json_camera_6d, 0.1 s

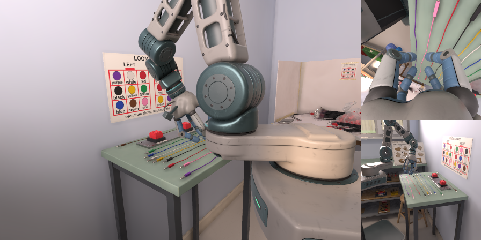R 76 46 656, 52 81 28, -20 -20 96, 36, tips 0 -27 157, 27 0 157, 0 27 157, -27 0 157. Base. Camera 1120, -4 -98 -22
{"arm": {"position": [0.076, 0.046, 0.656], "rotation": [-0.831, 0.553, -0.063, -0.204, -0.198, 0.959], "gripper": 0.036, "thumb": [0.000, -0.027, 0.157], "index": [0.027, 0.000, 0.157], "middle": [0.000, 0.027, 0.157], "ring": [-0.027, 0.000, 0.157]}, "base": [0.000, 0.000, 0.000]}

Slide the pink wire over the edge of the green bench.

{"arm": {"position": [0.086, 0.059, 0.640], "rotation": [-0.833, 0.554, -0.005, -0.135, -0.195, 0.971], "gripper": 0.036, "thumb": [0.000, -0.027, 0.157], "index": [0.027, 0.000, 0.157], "middle": [0.000, 0.027, 0.157], "ring": [-0.027, 0.000, 0.157]}, "base": [0.000, 0.000, 0.000]}
